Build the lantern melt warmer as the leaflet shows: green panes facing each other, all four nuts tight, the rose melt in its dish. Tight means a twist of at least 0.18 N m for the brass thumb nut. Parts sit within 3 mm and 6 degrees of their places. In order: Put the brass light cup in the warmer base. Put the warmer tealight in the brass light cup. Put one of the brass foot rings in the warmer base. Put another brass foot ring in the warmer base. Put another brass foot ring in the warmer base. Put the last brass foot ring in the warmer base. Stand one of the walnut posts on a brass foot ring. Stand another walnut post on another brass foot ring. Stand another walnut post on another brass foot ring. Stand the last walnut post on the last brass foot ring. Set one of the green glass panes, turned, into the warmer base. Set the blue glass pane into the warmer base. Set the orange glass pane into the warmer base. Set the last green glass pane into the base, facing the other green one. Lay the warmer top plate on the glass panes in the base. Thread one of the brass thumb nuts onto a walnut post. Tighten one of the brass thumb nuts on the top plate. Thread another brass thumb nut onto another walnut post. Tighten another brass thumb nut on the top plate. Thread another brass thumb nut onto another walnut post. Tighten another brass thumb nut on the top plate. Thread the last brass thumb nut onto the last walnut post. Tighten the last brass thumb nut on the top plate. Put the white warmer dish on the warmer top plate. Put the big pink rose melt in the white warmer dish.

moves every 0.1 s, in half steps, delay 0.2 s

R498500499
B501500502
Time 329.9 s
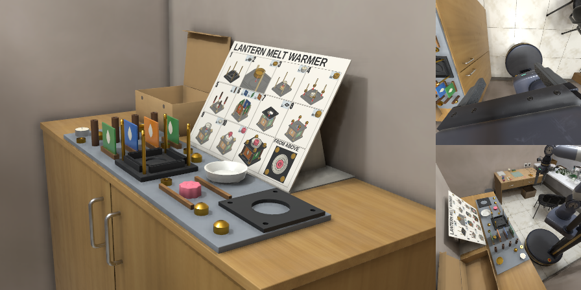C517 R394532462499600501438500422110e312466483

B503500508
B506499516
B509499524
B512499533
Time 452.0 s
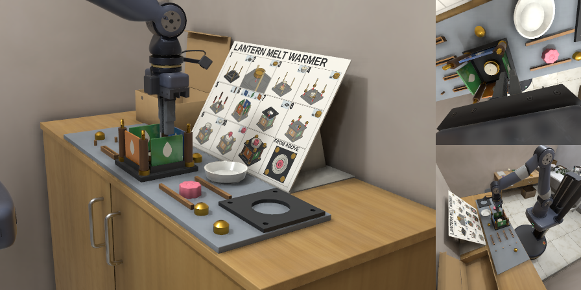C517 R475575530499600500555501416008e407474503

R583512433500502500540
R595524425500500500540
R599534420
R597538419499500497500
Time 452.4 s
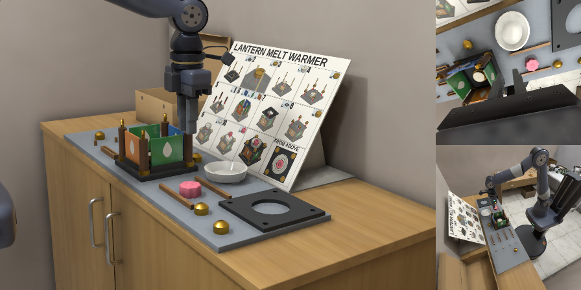C517 R491577517498600501554502416030e418479500

R594544422
R589546429
R568542446499500497500
R546536463
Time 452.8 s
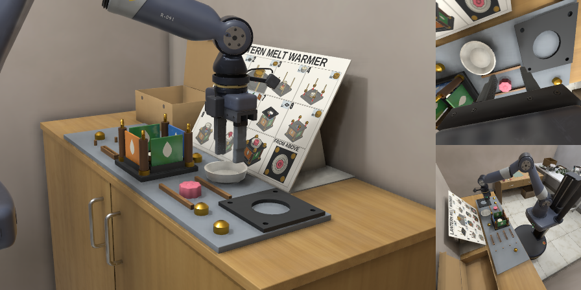C517 R512586501499600501554501416052e435490495

R526528479
R512520488
R503508497
hold
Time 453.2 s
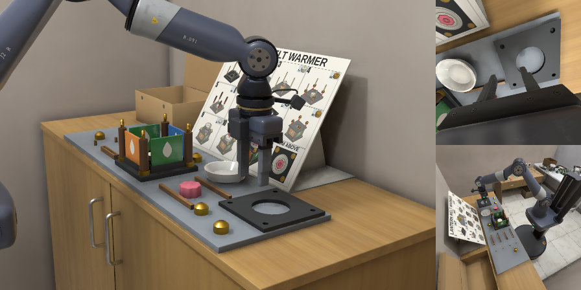C517 R519593495499600500554501416052e442497493

hold
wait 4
R496498500
hold
R498498499
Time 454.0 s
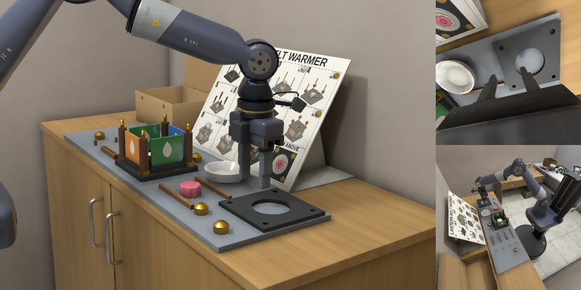C517 R519593495500600500554500416052e442497493

hold
R498500499
R498516499
R499532497
R501534498501500503500
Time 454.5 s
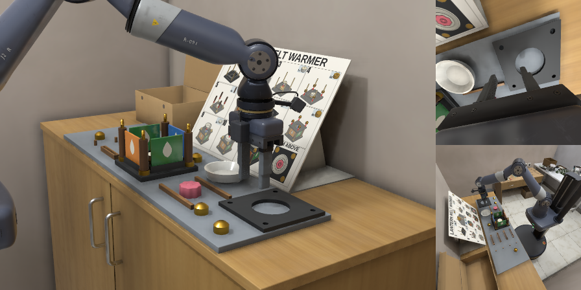C517 R519594495500600500554500416052e442497493

R499528497
R499520497
R498512499
R498506499
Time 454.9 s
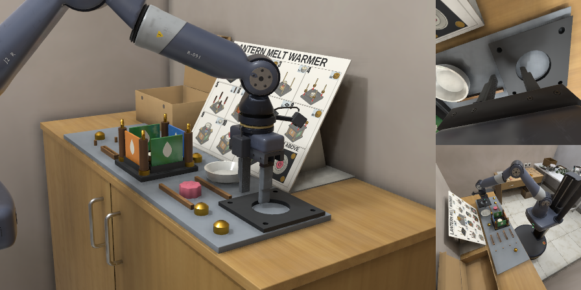C517 R519601495498600501554501416052e445501492

hold
R498498499
R498498499500500500470
hold
hold
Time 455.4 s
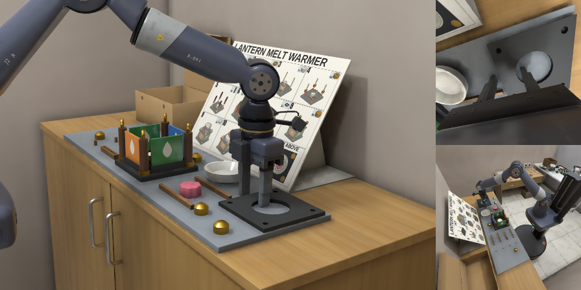C517 R519602495499600501554501416052e445501492

hold
hold
hold
hold
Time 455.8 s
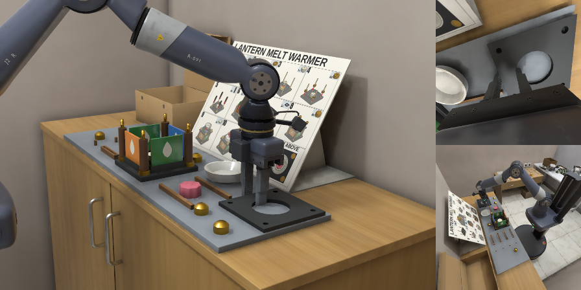C517 R519602495498600501554501416034e445501492

hold
R497478503
R491456507
R472430525499500497500
R450418546
R431418566
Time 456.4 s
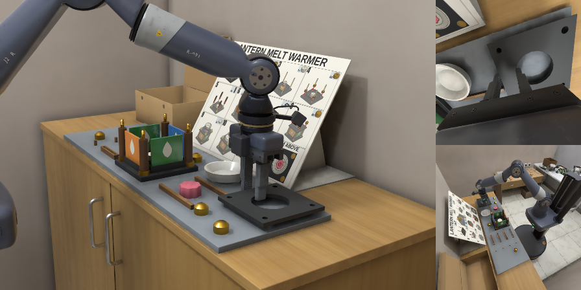C517 R518596496498600501554502416034e441496493

R421430575
R416440582
R413448583
R410454586
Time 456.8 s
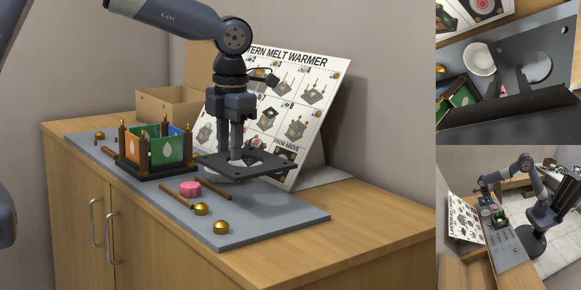C517 R505582509499600501554501416034e429485498

R410458586
R409466587
R408470589
R408478589
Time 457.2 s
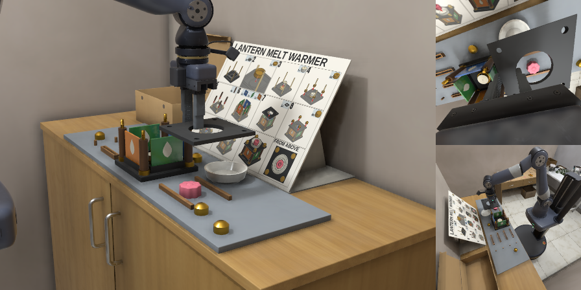C517 R484571529499600500554501416034e410475504

R416488582
R431500566
R452508547502500501500
R474514526
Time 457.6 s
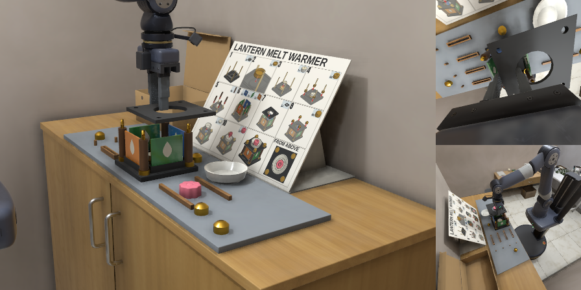C517 R465567548499600500554500416034e400472507

R489514511
R496508500
R498500499
hold
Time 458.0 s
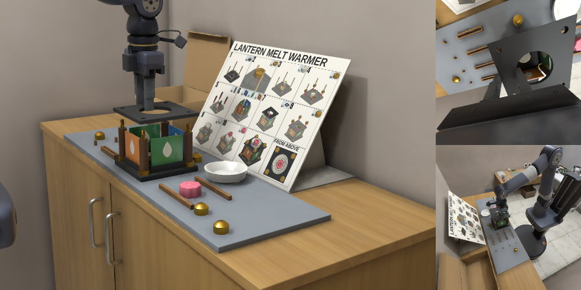C517 R460571553498600501554502416034e399472509

R501498498498500499500
R501500498
R499510497498500499500
R498520499496500498500
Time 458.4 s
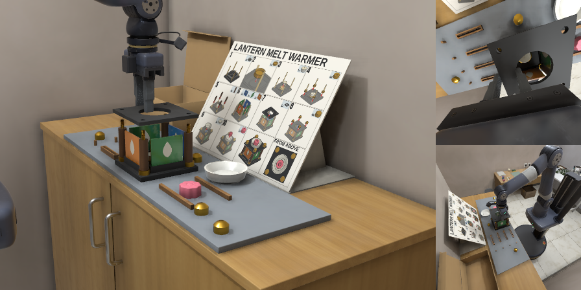C517 R460571553498600500554501416034e400472509

R498520499
R498516499
R499512497
R499508497
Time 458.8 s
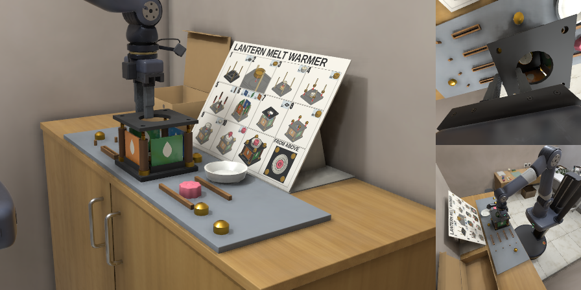C517 R460575554499600499554500416034e401473511

hold
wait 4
R502496496
hold
hold
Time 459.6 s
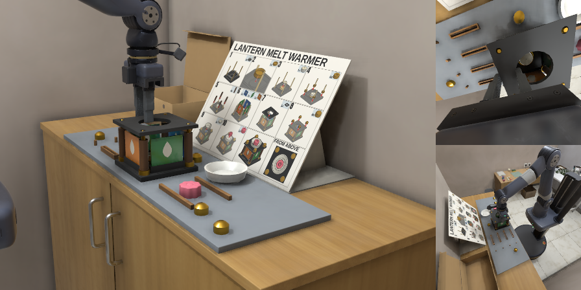C517 R460577554499600499554500416034e402473511

R499498497
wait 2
R499500497
R498504499
R498508499
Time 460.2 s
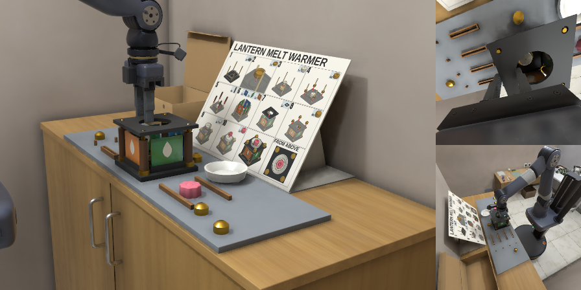C517 R460577553499600499554500416034e402473511

R499508497
R499508497
R499508497500500500518
hold
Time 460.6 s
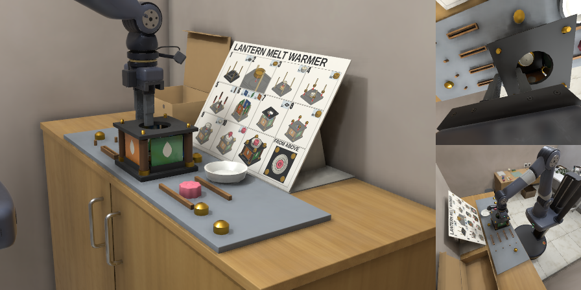C517 R460579553499600499554500416034e402474511

hold
hold
hold
hold
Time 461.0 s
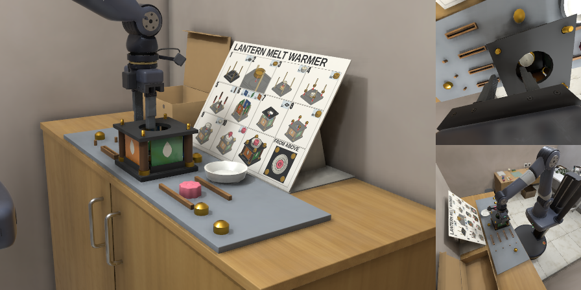C517 R460580553499600499554500416052e403474512

R501484498
R507466499500500500489
R537456500
R568458503
R596470504501500498500
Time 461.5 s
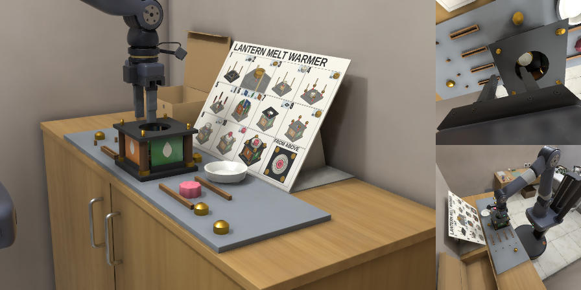C517 R463574553499600499554500416043e403474511

R604484505
R590494503
R565502501
R537506500501498498500
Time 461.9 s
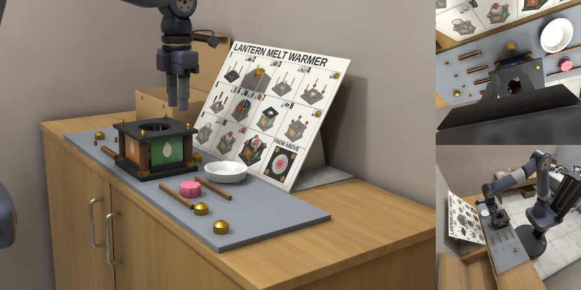C517 R484570554499600500554500416041e415480514

R520508500
R507506499
hold
hold
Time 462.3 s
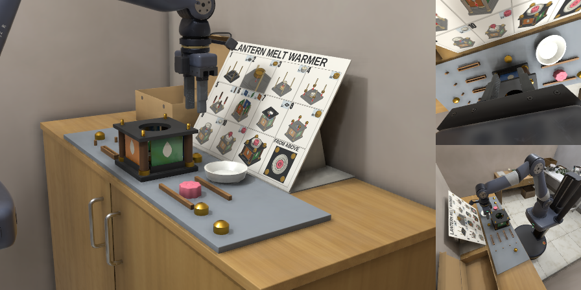C517 R489572555500600500555500416041e419483516

hold
R498520499
R498544499
R498562499
R498570499
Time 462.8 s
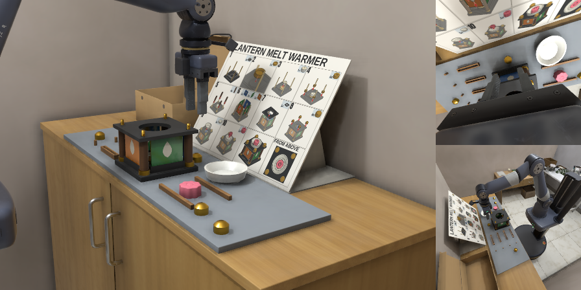C517 R489575555500600500555500416041e420484517

R498574499
R498572499
R499564497
R499548497
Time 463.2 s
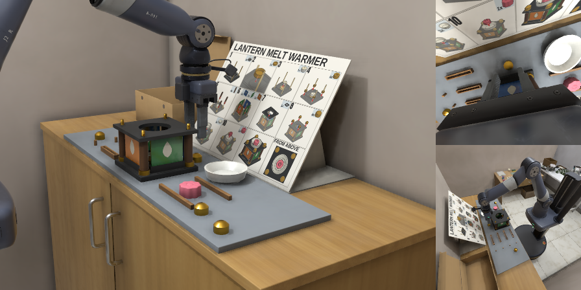C517 R489590555500600500555500416041e426488520

R499530497
R498518499
hold
hold
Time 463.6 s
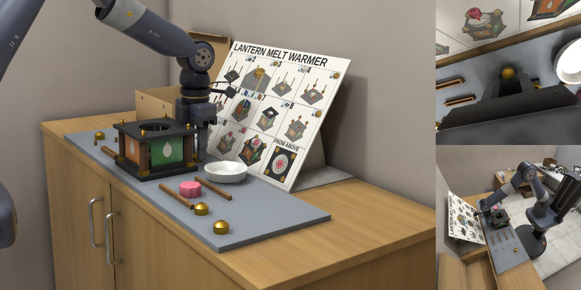C517 R489600555500600500555500416041e428491521

R499498497500500500473
hold
hold
hold
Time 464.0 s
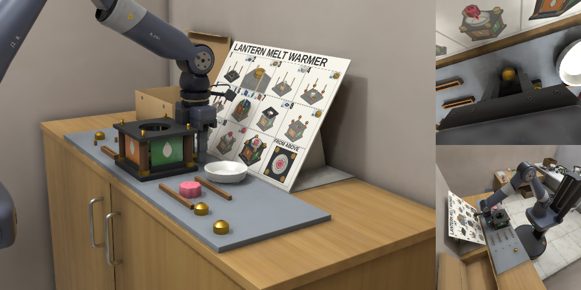C517 R489601555500600500555500416034e429492521

hold
hold
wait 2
R498478499
R498452499
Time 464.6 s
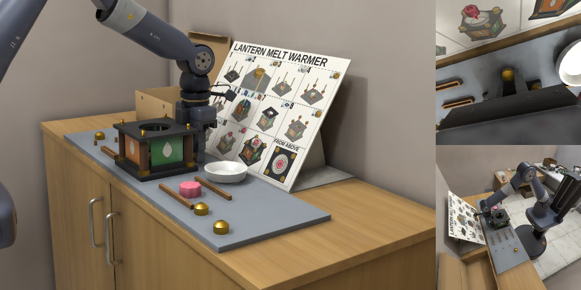C517 R489601555500600500555500416025e429492521

R499416497
R497392497500496500500
R490388492500472500500
R481396483500442500500
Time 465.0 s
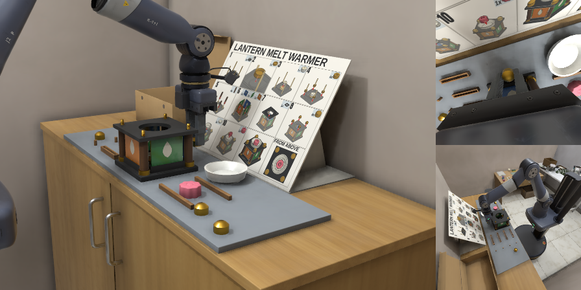C517 R489585555500600500556500417025e423486518

R472418473499418502500
R465438466499404502500
R461458464499400502500
R460464461500400500500
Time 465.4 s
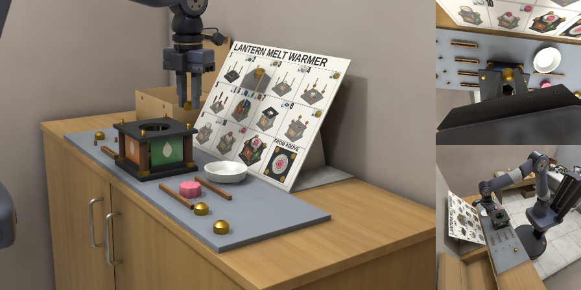C517 R483566550500600500592500460025e413478511

R459468459498398499500
R461472460497400501500
R464476461499404502500
R471480462499412502500
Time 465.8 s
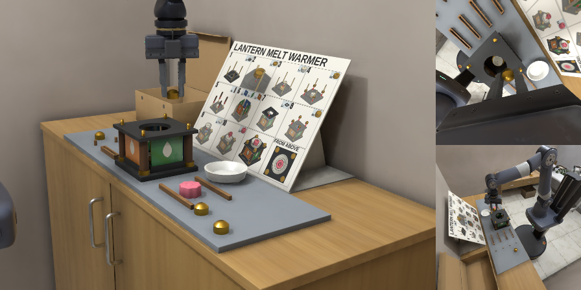C517 R476560543500600500597500525025e405473506

R482484466500432500500
R495490476500450500500
R510496487500454500500
R528502496500450500500
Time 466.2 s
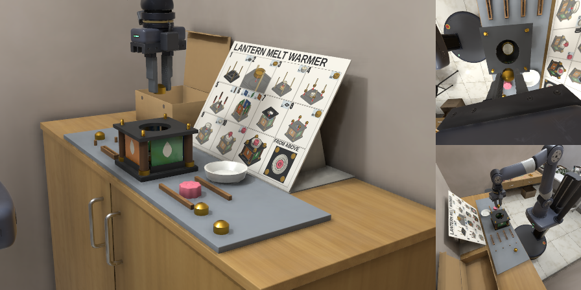C517 R471556535499600500564500577025e398470501

R545512506499434502500
R557520515497420501500
R551526517500426500500
R538528514501446498500
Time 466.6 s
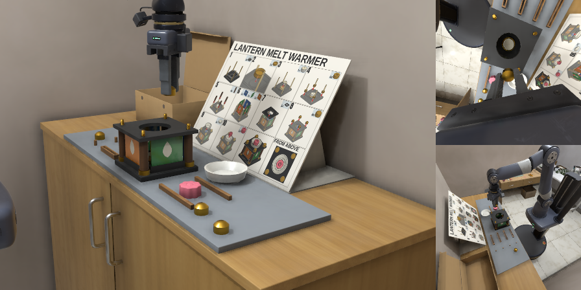C517 R480559536498600499521501598025e406473504

R523524507501468498500
R510518502500486500500
R503510499500496500500
hold
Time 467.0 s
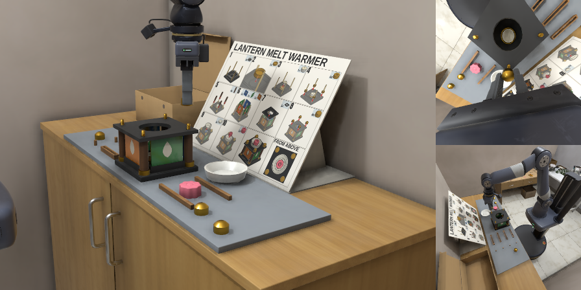C517 R485564538499600499493500600025e412476507

hold
hold
R498516499
R500534500
R501540498
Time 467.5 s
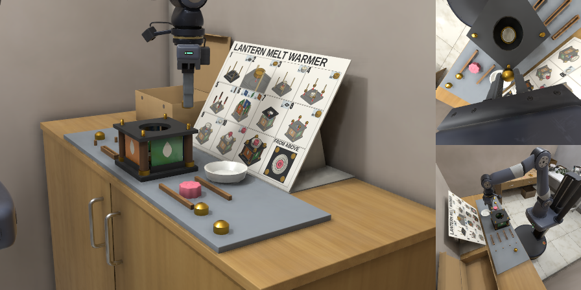C517 R486565538499600500493500600025e413477507

R501536498503500499500
R498526499
R498518499
R498512499
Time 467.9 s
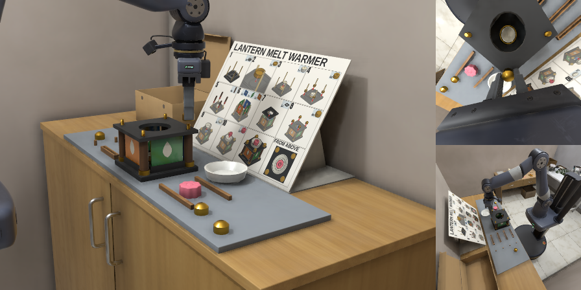C517 R486573538499600500493500600025e415478508

R501508498
hold
hold
R498500499500522500500
